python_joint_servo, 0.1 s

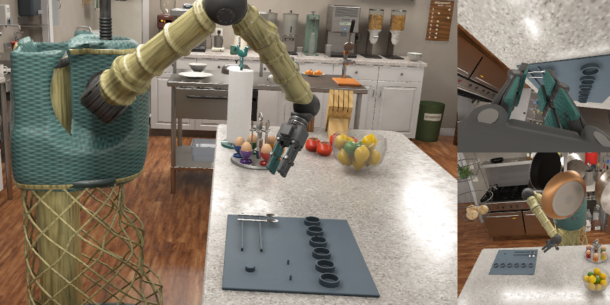R joints 136 29 22 109 -57 -86 -4, 606 -354 131, -45 -46 -77, 72 -70 0, 28. Torso joints 686. Base. Camera 261 -2024 665, 11 95 -28, 99 -10 4
arm.servo_j([2.379, 0.504, 0.384, 1.906, -0.993, -1.503, -0.073])
arm.gripper.move(0.028)
torso.move(0.686)
base.move(0.000, 0.000, 0.000)

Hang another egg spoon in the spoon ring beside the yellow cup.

arm.servo_j([2.337, 0.521, 0.299, 1.800, -0.874, -1.618, -0.012])
